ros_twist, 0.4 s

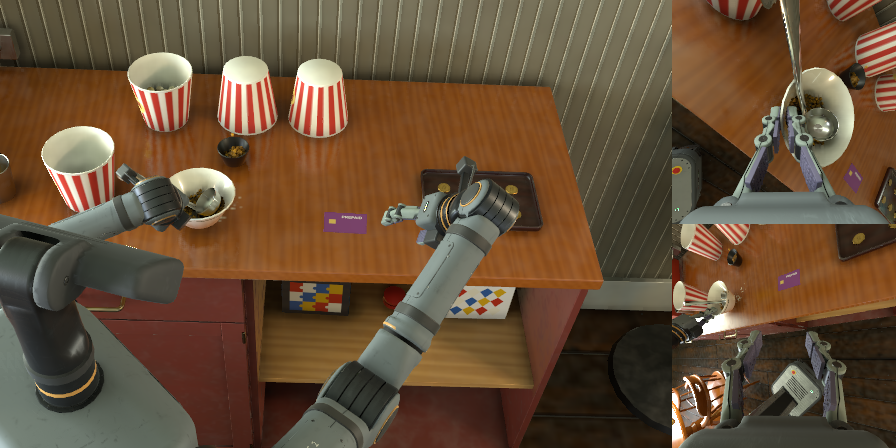R 660 39 1129, 10 64 -77, 53 -68 -50, 60. L 472 445 980, 40 47 -79, 89 2 46, 7. Camera -90 -485 2125, 50 45 -74, 71 -70 4

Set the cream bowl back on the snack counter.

right_twist: {linear: {x: 0.000, y: 0.000, z: 0.000}, angular: {x: 0.00, y: 0.00, z: 0.00}}
right_gripper: {position: 0.060}
left_twist: {linear: {x: -0.024, y: 0.038, z: -0.044}, angular: {x: -0.01, y: 0.02, z: 0.20}}
left_gripper: {position: 0.000}
